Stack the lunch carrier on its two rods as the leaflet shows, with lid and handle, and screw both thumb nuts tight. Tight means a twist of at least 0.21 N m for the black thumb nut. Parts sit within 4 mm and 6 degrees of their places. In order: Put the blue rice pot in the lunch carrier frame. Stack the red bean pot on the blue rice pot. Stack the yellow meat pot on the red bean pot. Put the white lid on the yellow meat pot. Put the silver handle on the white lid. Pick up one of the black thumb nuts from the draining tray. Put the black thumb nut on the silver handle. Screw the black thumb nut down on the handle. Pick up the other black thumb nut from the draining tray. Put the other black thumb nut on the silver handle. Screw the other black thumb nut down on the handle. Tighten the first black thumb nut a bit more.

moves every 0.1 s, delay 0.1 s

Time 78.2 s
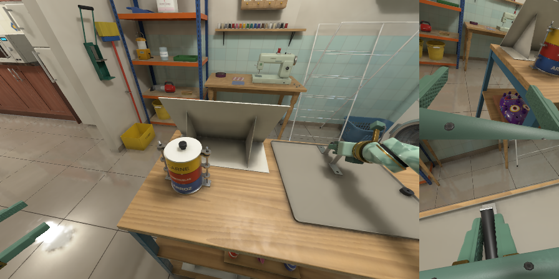C538 R631597359516557580598500480017e623539248 L389595292544508589589501455110e410588187 E518538

R490478495500497500500e503484492
R477473489500493500500e505478487
R464474483500489500500
R457476480500487500500e509487479
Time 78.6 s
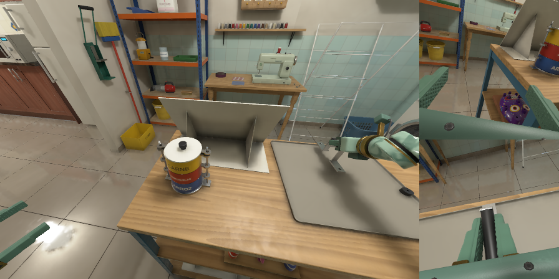C538 R622587355509557582599500490017e625532243 L389595292544508589589501455110e410588187 E518538

R454476480500486500500e508491480
R453475480500485500500e505488484
R453476479500485500500e503485486
R453476479500485500500e502486488
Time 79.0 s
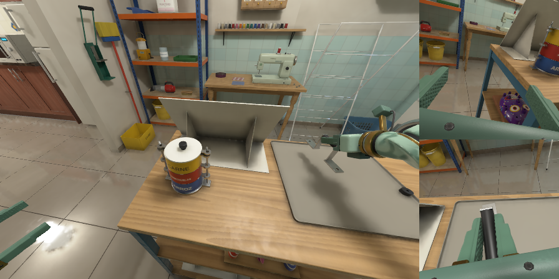C538 R604579347494557582600499508017e627529237 L389595292544508589589501455110e410588187 E518538

R454476479500486500500e500485490 Le500500500
R454476478500486500500e499485491
R453476478500486500500e498485493
R452477479500485500500e496485497
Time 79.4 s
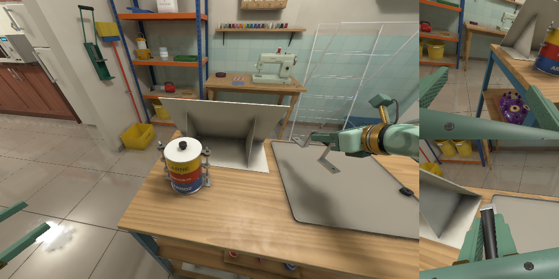C538 R585568338478557579596499528017e628522232 L389595292544508589589501455110e410588187 E518538

R451477481500485500500
R450478482500485500500
R449479483500485500500
R448481486500484500500
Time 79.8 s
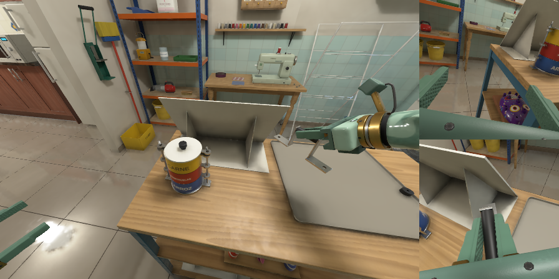C538 R564559330462557573588498548017e626516232 L389595292544508589589501455110e410588187 E518538

R447483488500484500500e487486516
R446486490500484500500
R445487493500484500500
R444489496500484500500
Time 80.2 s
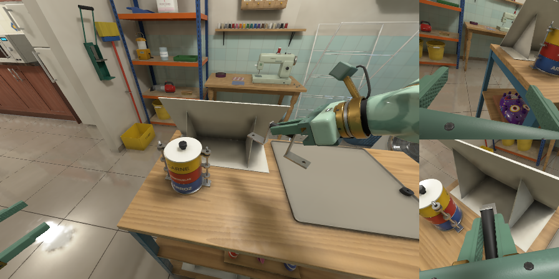C538 R538551326445557560572498569017e618510241 L389595292544508589590501455110e410588187 E518538

R444491498501484500500
R445493500501484500500
R445495502500484501500
R445496504500484501500
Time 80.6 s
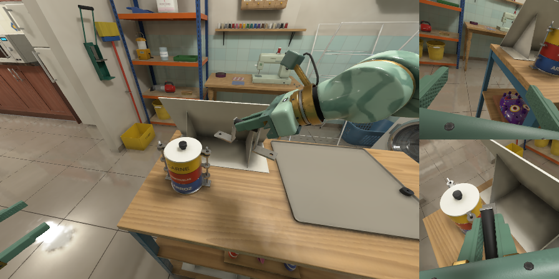C538 R517549325434558548557497582017e611511252 L389595292544508589590501455110e410588187 E518538

R445496505501485501500
R445497505501485500500
R446497505500485500500
R449497505500486501500
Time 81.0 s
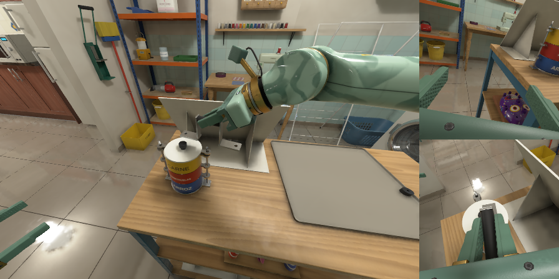C538 R491547328424558529533497594017e592517271 L389595292544508589590501455110e410588187 E518538

R455499504501488501500
R471505502501492501500
R486510501500496500500
R496509501
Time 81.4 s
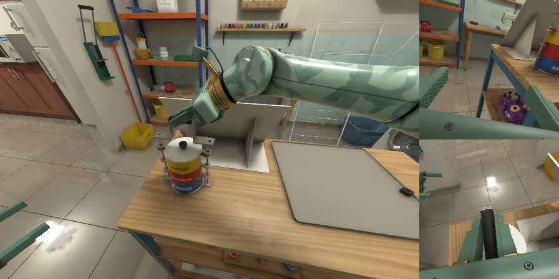C538 R478549329421558519521496598017e582522277 L389595292544508589590501455110e411588187 E518538

R499505500
hold
hold
R500500500
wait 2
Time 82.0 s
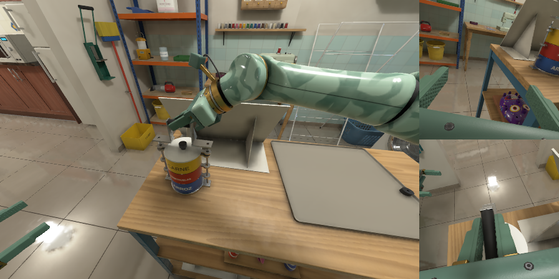C538 R477551330421558519521496598017e580524278 L389595292544508589589501455110e410588187 E518538

hold
R500500500
R499501501
R499502501501499500500
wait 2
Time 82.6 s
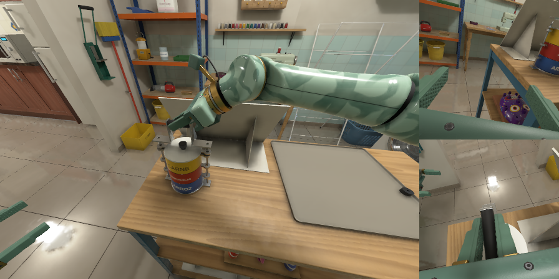C538 R477552330421558519520496598017e580524279 L389595292544508589589501455110e410588187 E518538

hold
hold
R500502500
R499505500500501500500
R499507500
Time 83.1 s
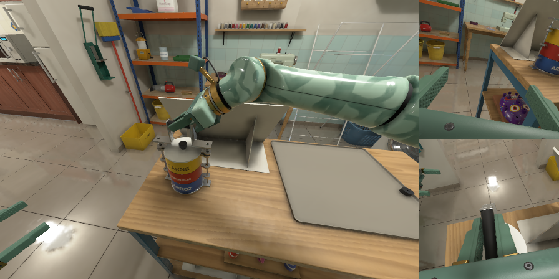C538 R477553330421558519520496598017e580525279 L389595292544508589589501455110e410588187 E518538

R500508499
R501509499
R502509499500499500500
R501506499
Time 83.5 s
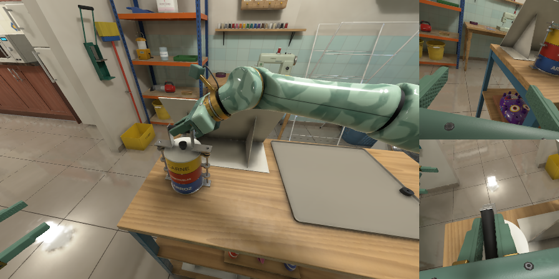C538 R477557330420558519520496598017e580527279 L389595292544508589589501455110e410588187 E518538

hold
hold
R501500500500500500515
hold
hold
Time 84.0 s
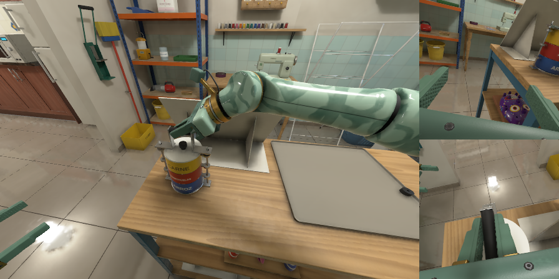C538 R477558330420557519520496598031e581528279 L389595292544508589589501455110e410588187 E518538

R500499499
hold
hold
hold
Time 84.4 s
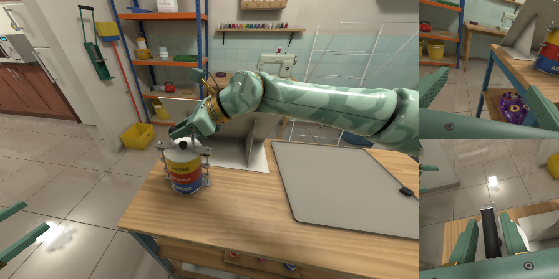C538 R477558330420558519520496598032e581528279 L389595292544508589589501455110e410588187 E518538

R510492498e509493495
R521485495500500500510
R535482492500500499500
R544484490499500497500
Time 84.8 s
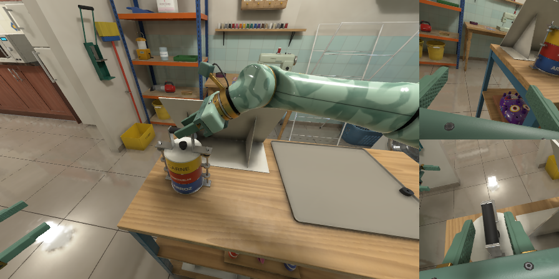C538 R486553328421558519520495598042e588524276 L389595292544508589589501455110e410588187 E518538

R550495489499500495500
R552508489499499492500
R554514489499498491500
R555515489499498491500
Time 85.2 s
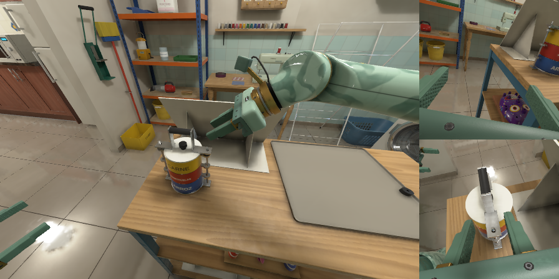C538 R505553324426564518519495598042e599523269 L389595292544508589589501455110e410588187 E518538

R555515489499498490500
R555515489499498490500e525497475
R554515489499498491500e522495475
R554514489498499491500e521498475
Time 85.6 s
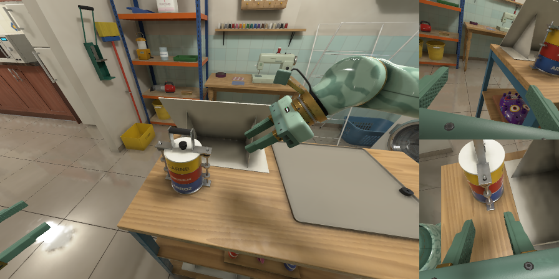C538 R529560319434573516516493598042e611523258 L389595292544508589589501455110e410588187 E518538

R555515489498500490500e519500476
R555515489498500490500e517500476
R555514488497500491500e515500477
R556514489497500491500e513499478
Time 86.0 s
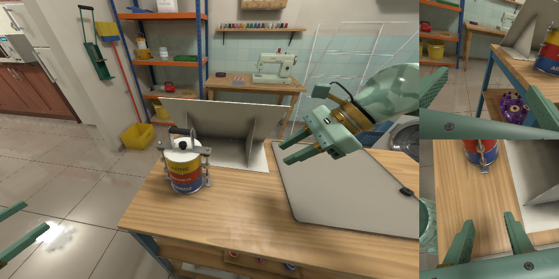C538 R552566315444582514515493599042e620523247 L389595292544508589589501455110e410588187 E518538

R556515490497501491500
R555514489497501490500
R555514488496502490500
R555514489496502491500
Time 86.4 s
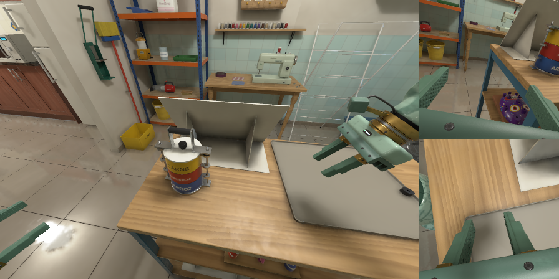C538 R575572309455588511516495599042e626523237 L389594292544508589589501455110e410588187 E518538

R556514490497502491500
R556514489497502491500
R556513488496503491500
R556513489496503490500e502498490
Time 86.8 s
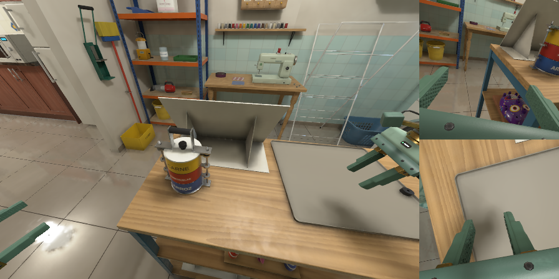C538 R599578305466594509519498598042e629525230 L389594292544508589589501455110e410588187 E518538

R556514489497503490500e502497490
R556513489497503491500
R556513489497503491500
R555514489497503490500
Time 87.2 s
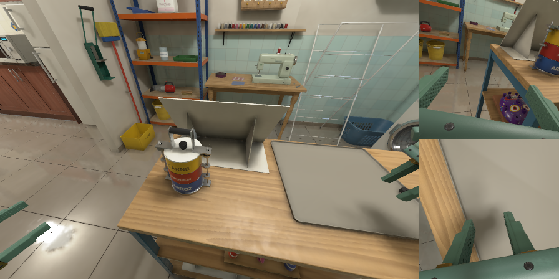C538 R626584300479598505524500597042e630525225 L389595292544508589589501455110e410588187 E518538

R556514489497503490500
R555513489498502491500e502509500 Le500500500
R553512489498501491500
R549512490498501491500
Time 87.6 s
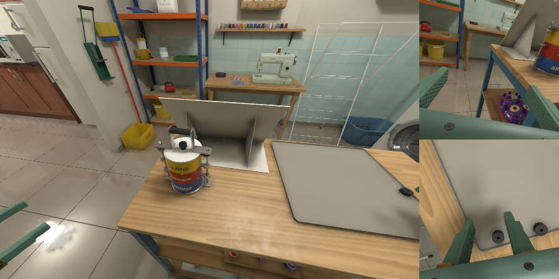C538 R646590295490599503526500596042e631528225 L389595292544508589589501455110e410588187 E518538

R539509492498500493500
R528506494499500495500
R517503497499500496500
R508502498
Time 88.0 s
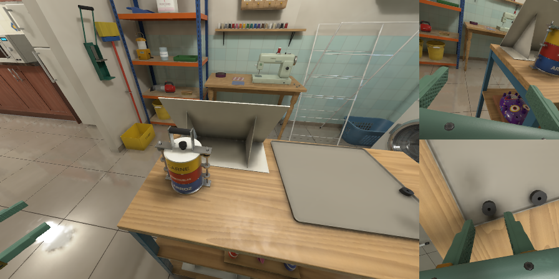C538 R661593292499600501527500596042e631530227 L389595292544508589589501455110e410588187 E518538

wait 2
R500499500
hold
R500501500
R499511500
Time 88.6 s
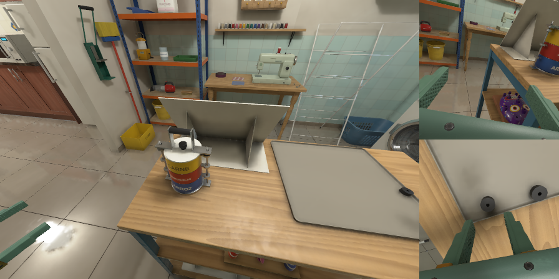C538 R662593292500600500527500596042e631530227 L389595292544508589589501455110e410588187 E518538

R498522499
R498527499
R499526499
R500524499
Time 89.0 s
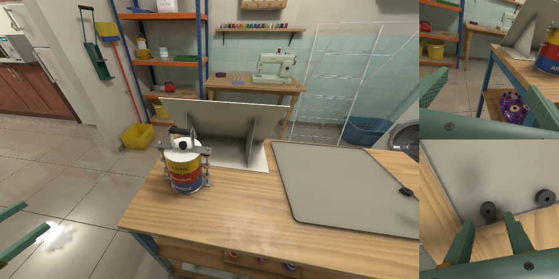C538 R661601292500600500527500596042e631533228 L389595292544508589589501455110e410588187 E518538

R500520500
R500511500
R500503500
hold
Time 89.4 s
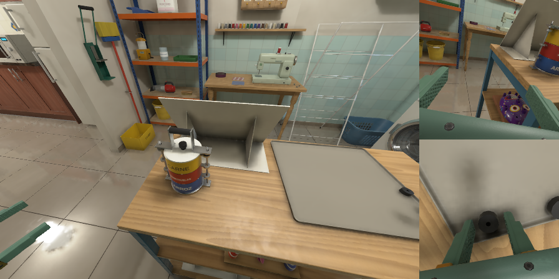C538 R661610292500600500527500596042e631537229 L389595292544508589589501455110e410588187 E518538

hold
R500500499500500500460
R500499499500500500460
R500499500500500500467
hold
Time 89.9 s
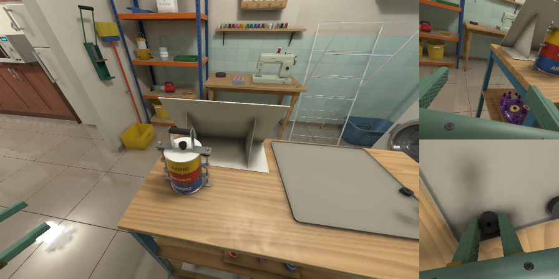C538 R661610292500600500527500596026e631537229 L389595292544508589589501455110e410588187 E518538

hold
hold
R495489500
R488478502500499500500
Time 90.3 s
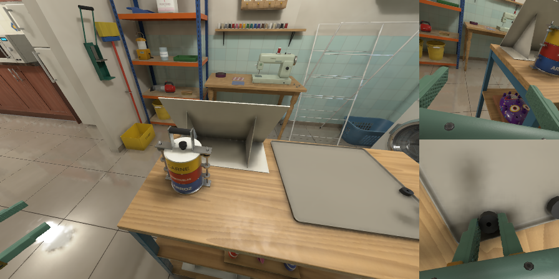C538 R661609292500600500527500596026e631537229 L389595292544508589589501455110e410588187 E518538

R473475506500490500500
R459478509500481500500
R451480510500476500500
R449481511500475501500
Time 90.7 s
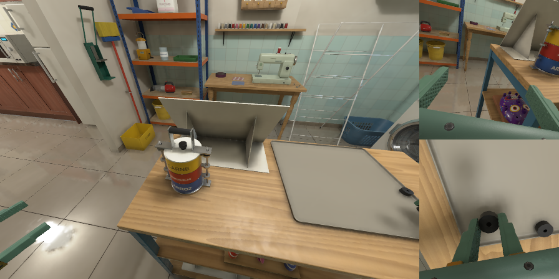C538 R648600295501600501508499600026e632532226 L389595292544508589589501455110e410588187 E518538

R449481511499476501500
R449480511499477501500
R449480511500477501500e492484513 Le500500500
R449480511500477501500
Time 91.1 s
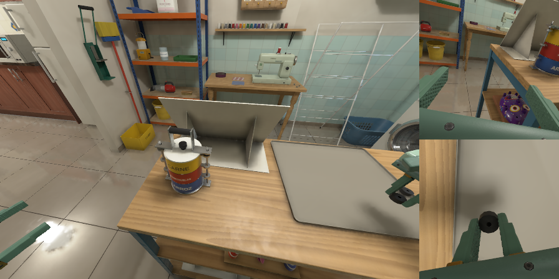C538 R624590300500600501469500595026e629525229 L389595292544508589590501455110e410588187 E518538

R449480511500479500500
R449481511499480500500
R449481511499480501500
R449481511500480501500
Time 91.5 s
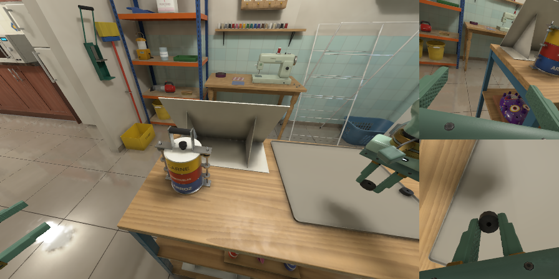C538 R602582305501600500441501581026e624519238 L389595292544508589590501455110e410588187 E518538

R449480511500482501500
R449480511500483500500
R450481511500483500500
R450481510500484501500
